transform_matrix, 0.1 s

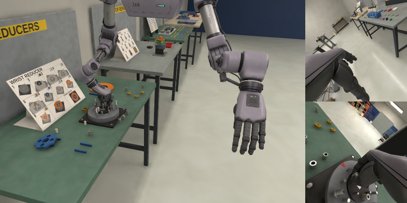R 126 -248 65, 3 1 -100, -34 94 0, 7, tips 15 35 124, 21 57 125, 5 57 125, -12 43 55, -28 40 51. L 593 425 300, 0 0 -100, -100 0 0, 96, tips 15 12 123, 26 -105 124, 5 -106 125, -16 -106 122, -40 -102 103. Base. Camera 1183 310 692, -86 -22 -46, -26 97 3
right matrix: -0.941 -0.338 0.030 0.126 -0.338 0.941 0.012 -0.248 -0.033 0.001 -0.999 0.065; gripper: 0.007; thumb: 0.015 0.035 0.124; index: 0.021 0.057 0.125; middle: 0.005 0.057 0.125; ring: -0.012 0.043 0.055; little: -0.028 0.040 0.051
left matrix: 0.000 -1.000 0.000 0.593 -1.000 0.000 0.000 0.425 0.000 0.000 -1.000 0.300; gripper: 0.096; thumb: 0.015 0.012 0.123; index: 0.026 -0.105 0.124; middle: 0.005 -0.106 0.125; ring: -0.016 -0.106 0.122; little: -0.040 -0.102 0.103
base: 0.000 0.000 0.000

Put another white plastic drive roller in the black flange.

right matrix: -0.941 -0.338 0.030 0.126 -0.338 0.941 0.012 -0.248 -0.032 0.002 -0.999 0.065; gripper: 0.014; thumb: 0.015 0.030 0.124; index: 0.022 0.063 0.125; middle: 0.005 0.063 0.125; ring: -0.012 0.043 0.056; little: -0.027 0.039 0.052
